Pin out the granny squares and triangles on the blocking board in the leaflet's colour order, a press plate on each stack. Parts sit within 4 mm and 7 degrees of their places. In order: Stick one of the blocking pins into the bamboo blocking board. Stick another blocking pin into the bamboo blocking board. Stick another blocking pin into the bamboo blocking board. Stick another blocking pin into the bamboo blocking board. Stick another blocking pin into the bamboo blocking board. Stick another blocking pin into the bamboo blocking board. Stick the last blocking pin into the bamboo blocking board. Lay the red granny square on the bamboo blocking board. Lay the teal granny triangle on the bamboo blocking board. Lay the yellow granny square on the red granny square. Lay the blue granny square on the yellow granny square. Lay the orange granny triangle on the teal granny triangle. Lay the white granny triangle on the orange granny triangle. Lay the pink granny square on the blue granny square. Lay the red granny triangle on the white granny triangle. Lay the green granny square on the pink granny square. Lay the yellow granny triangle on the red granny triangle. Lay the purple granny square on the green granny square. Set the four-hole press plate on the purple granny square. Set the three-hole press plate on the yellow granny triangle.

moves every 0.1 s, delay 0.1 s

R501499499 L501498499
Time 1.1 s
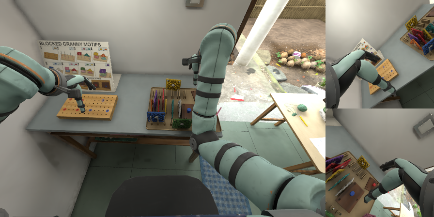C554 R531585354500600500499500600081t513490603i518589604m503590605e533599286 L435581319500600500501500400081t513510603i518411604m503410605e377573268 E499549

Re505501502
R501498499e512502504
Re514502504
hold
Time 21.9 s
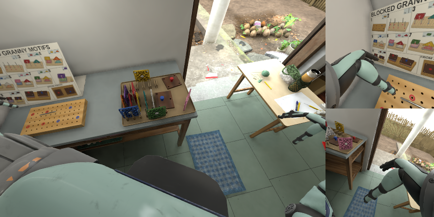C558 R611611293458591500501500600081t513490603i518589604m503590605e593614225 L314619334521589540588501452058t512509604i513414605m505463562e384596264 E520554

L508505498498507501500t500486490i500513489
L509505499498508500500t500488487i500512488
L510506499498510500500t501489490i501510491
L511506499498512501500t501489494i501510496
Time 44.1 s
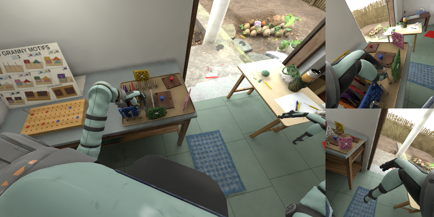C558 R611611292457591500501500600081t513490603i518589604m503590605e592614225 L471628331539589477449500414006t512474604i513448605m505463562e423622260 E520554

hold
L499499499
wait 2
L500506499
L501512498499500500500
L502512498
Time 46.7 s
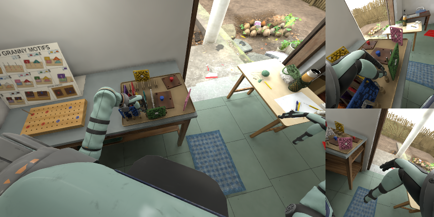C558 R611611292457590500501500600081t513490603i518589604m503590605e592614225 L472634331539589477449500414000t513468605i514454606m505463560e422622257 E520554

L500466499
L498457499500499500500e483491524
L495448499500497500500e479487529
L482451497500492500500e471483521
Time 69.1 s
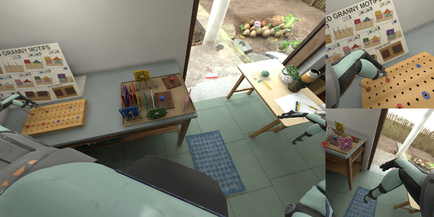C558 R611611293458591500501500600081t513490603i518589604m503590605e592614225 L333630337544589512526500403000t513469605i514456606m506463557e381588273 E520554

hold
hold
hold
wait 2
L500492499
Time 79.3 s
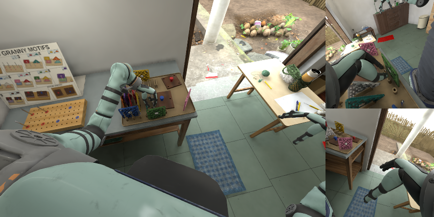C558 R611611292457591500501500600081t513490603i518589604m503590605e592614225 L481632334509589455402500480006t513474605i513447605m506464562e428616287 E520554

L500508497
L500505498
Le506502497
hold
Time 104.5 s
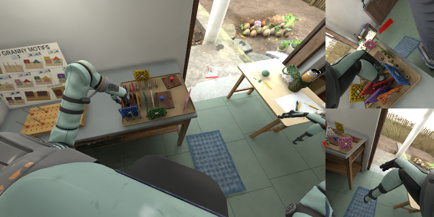C558 R611611292458591500501500600081t513490603i518589604m503590605e592614225 L456620330497600502400497493006t513474604i513447605m506464562e409613275 E520554

L522517497499505498500e522512498
L509516498499503498500e515509494
L502510498
hold
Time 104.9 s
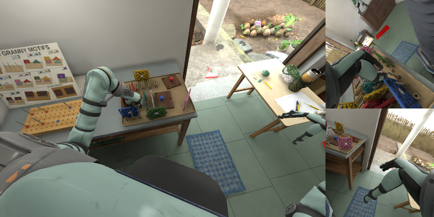C558 R611611292457590500501500600081t513490603i518589604m503590605e592614225 L464627329499600499400499500006t513474604i513447605m506464562e415617274 E520554

hold
hold
L500499500
hold
hold
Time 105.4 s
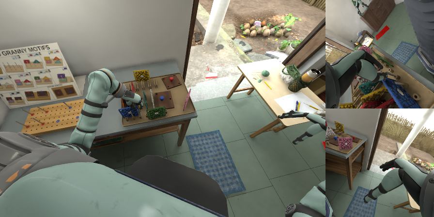C558 R611611292457590500501500600081t513490603i518589604m503590605e592614225 L465628329500600499400500500006t513474604i513447605m506464562e416617273 E520554

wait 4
L499499499
hold
hold
L499504499
L499510499
L499512499501500500500
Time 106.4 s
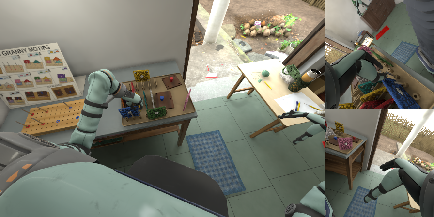C558 R611611292457591500501500600081t513490603i518589604m503590605e592614225 L464630329500600499400500500006t513474604i513447605m506464562e417618272 E520554

L499511498
L499508499
L499505499e507503498
L499502499
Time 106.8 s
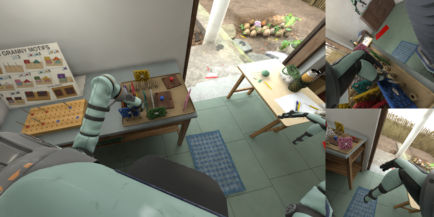C558 R611611292457591500501500600081t513490603i518589604m503590605e592614225 L464635329500600500400500500006t513474604i513447605m506464562e419620269 E520554

hold
hold
hold
L500499500
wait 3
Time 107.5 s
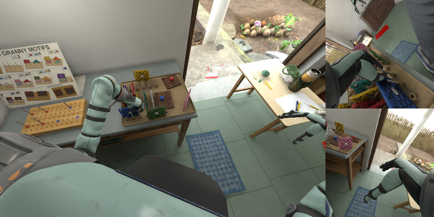C558 R611611292457591500501500600081t513490603i518589604m503590605e592614225 L464636329500600500400500500006t513474604i513447605m506464562e420620269 E520554

Lt500496500i500505500
L500498499
Lt500496500i501506500
L500499499t500496500i501506500
Lt500496500i501506500
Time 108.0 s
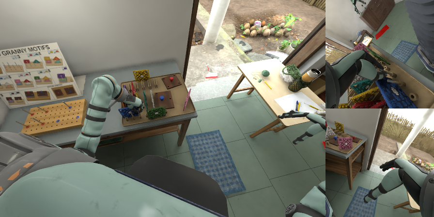C558 R611611292457591500501500600081t513490603i518589604m503590605e592614225 L464635329500600500400500500000t513470604i513452606m506464562e420620269 E520554

Lt500496500i501505499
Lt500497499
Lt501496498i501505498m500500498
L499495499t501493498i501507498m500500497
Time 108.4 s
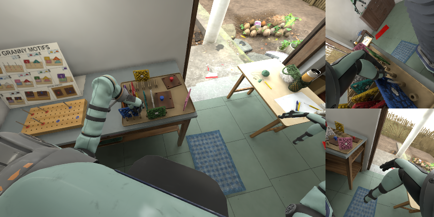C558 R611611292457591500501500600081t513490603i518589604m503590605e592614225 L464635329500600500400500500000t513469605i514454606m506464562e420620269 E520554

L500487499
L500477499m500500497
L499468499e483488519
L498458500e478482525
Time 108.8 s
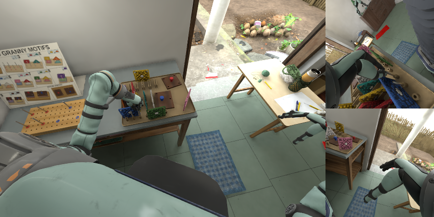C558 R611611292457590500501500600081t513490603i518589604m503590605e592614225 L464626328500600500400500500000t513469605i514455606m506464558e414617274 E520554

L498449500500499500500e473474531
L487450499499495500500t501494498m500499499e468471523
L467459497499490499500e463473504
L452469496500488499500e462478486
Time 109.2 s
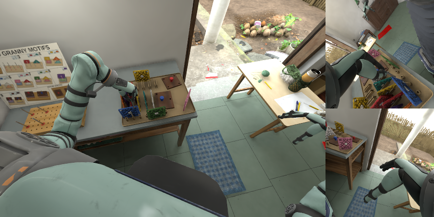C558 R611611292457590500501500600081t513490603i518589604m503590605e592614225 L457606328500600500400500492000t513469605i514455606m506463557e400605282 E520554

L444479495500487500500e467483476
L441486496500488500500e472486471
L441491496499488500500e477488470
L440494496499488501500e482490470
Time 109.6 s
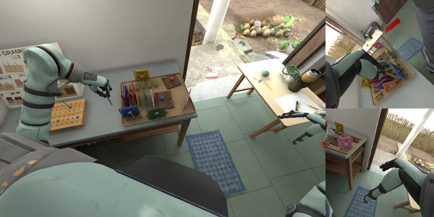C558 R611611292457590500501500600081t513490603i518589604m503590605e592614225 L433599327501600500404501473000t513469605i514455606m506463557e388599270 E520554

L439497497500489501500e486491473
L439499496500489501500e489493475
L439501495500489501500e491494479
L439503495500489501500e493495483
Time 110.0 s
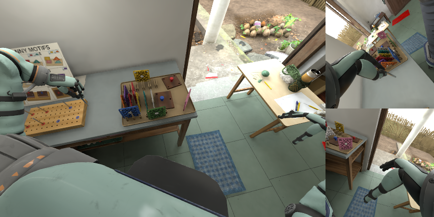C558 R611611292457590500501500600081t513490603i518589604m503590605e592614225 L406599326501600500409501458000t513469605i514455606m506463557e382596259 E520554

L439505496500488501500e495495488
L440507496500488501500e497496492
L440509495499488502500e499498497
L441513494499488502500
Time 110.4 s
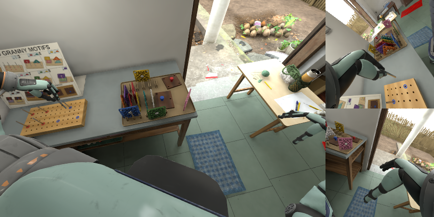C558 R611611293458591500501500600081t513490603i518589604m503590605e592614225 L383602325501600500417501444000t513469605i514455606m506463557e381594256 E520554

L444517495500488501500
L453521496500488502500
L464524496500489502500
L478524496500492502500
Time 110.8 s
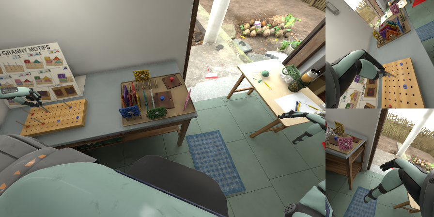C558 R611611293458591500501500600081t513490603i518589604m503590605e593614225 L359612324501600500429501429000t513469605i514455606m506463557e383596259 E520554

L490520497500496502500e507509501
L497514497500498501500
hold
L500500498
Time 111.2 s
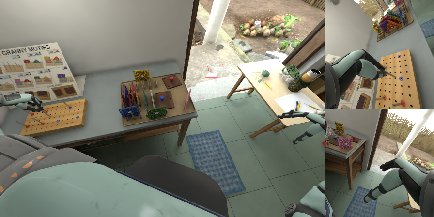C558 R611611292458591500501500600081t513490603i518589604m503590605e592614225 L356618323501600500432500426000t513469605i514455606m506463557e385598259 E520554

hold
L500499499
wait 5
L501498498
hold
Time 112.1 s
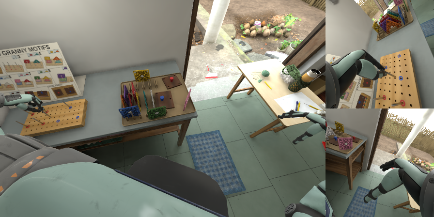C558 R611611292458591500501500600081t513490603i518589604m503590605e592614225 L356618323500600500432500426000t513469605i514455606m506463557e385598259 E520554

L501498499
hold
hold
L501510498
L502521498
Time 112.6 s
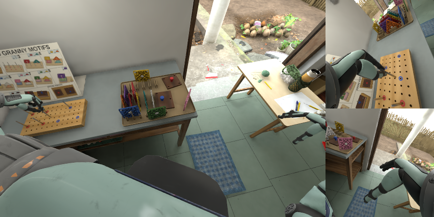C558 R611611292458591500501500600081t513490603i518589604m503590605e592614225 L356619323500600500432500426000t513469605i514455606m506463557e386600259 E520554

L502519499
L501512499
L501507500
L501505501e505504506
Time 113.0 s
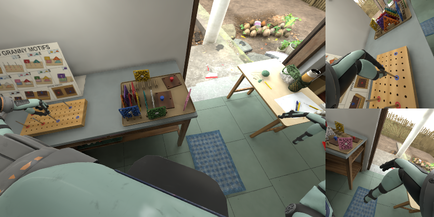C558 R611611292458591500501500600081t513490603i518589604m503590605e592614225 L357627323500600500432500426000t513469605i514455606m506463557e389603260 E520554

L500504501
L500502500
hold
hold
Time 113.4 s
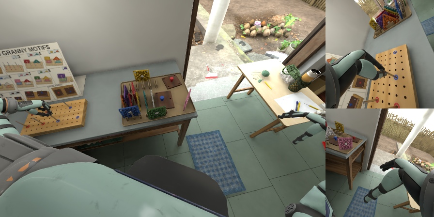C558 R611611292458591500501500600081t513490603i518589604m503590605e592614225 L357629324500600500432500426000t513469605i514455606m506463557e390604262 E520554

L500498499
hold
hold
L500503498
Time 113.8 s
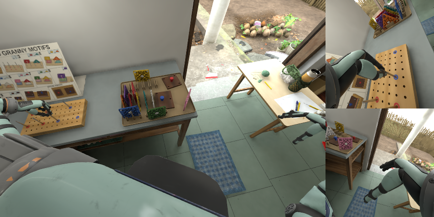C558 R611611292458591500501500600081t513490603i518589604m503590605e592614225 L357629324500600500432500426000t513469605i514455606m506463557e390604262 E520554

L500507497499499501500
L500506498
L499505498500500500500
L499504498
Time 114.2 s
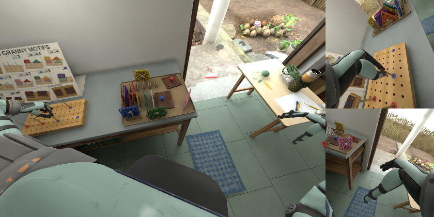C558 R611611292458591500501500600081t513490603i518589604m503590605e592614225 L356633323500600499433499426000t513469605i514455606m506463557e391605262 E520554

L500502499
hold
hold
hold
Lt501497499i500503499
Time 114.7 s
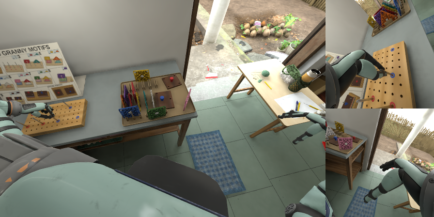C558 R611611292458591500501500600081t513490603i518589604m503590605e592614225 L356634323500600499433499426000t513469605i514455606m506463557e392605263 E520554

Lt500499500i500501500
Lt500501500i500499500
Lt500502500i500498500
Lt500502500i500498500
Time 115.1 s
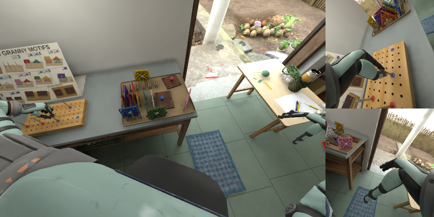C558 R611611292458591500501500600081t513490603i518589604m503590605e592614225 L356634323500600499433499426000t513471605i514455606m506463557e392605263 E520554

Lt500502500i499496500
Lt500506500i498487500m500500502
Lt500506499i498486499m500501504
Lt500503499i499494498
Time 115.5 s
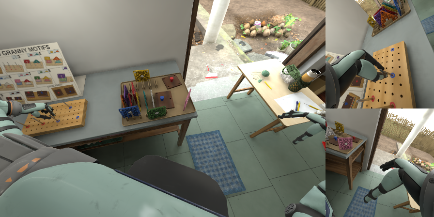C558 R611611292458591500501500600081t513490603i518589604m503590605e592614225 L356634323500600499433499426008t513476605i513447606m506463559e392605263 E520554

Lt500498500i500500499m500501503
L500497499m499500502
L500493499
L501488498t500499500
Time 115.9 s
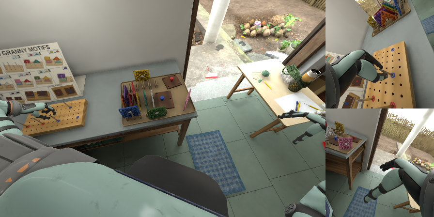C558 R611611292458591500501500600081t513490603i518589604m503590605e592614225 L356633323500600499433499426007t513474605i513446605m505464562e391604262 E520554

L501483498i500501500
L501480499500501500500e493494498
L503477499501503500500e492493498
L513476499501505501500
